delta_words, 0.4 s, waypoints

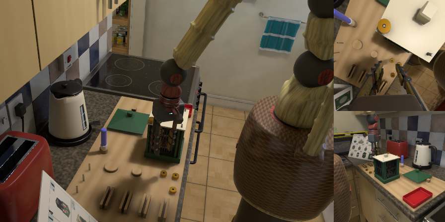R 60 682 845, -1 100 0, 92 1 39, 40. Camera 1738, 6 54 84, 99 -11 0

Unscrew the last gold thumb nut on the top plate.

R left 20 up 76 away 13 cw 47
